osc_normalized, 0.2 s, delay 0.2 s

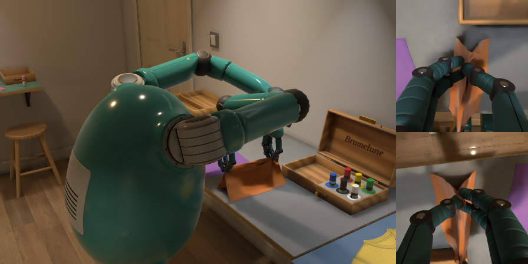R 343 106 100, 0 2 -100, 4 100 2, 0, tips 0 -7 145, 12 4 146, -12 3 148. L 539 93 101, 1 4 -100, -5 -100 -4, 0, tips 0 8 145, 12 -5 147, -12 -2 146. Base. Camera -420 -1042 796, 46 81 -37, 86 -50 -2

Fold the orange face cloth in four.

[-0.008, -0.020, 0.094, -0.012, -0.001, 0.008, 1.00, 0.000, 0.000, 0.000, 0.000, 0.000, 0.000, 0.000, 0.000, 0.000, 0.000, 0.008, 0.094, -0.025, 0.008, 0.008, 1.00, 0.000, 0.000, 0.000, 0.000, 0.000, 0.000, 0.000, 0.000, 0.000, 0.000, 0.000, 0.000]
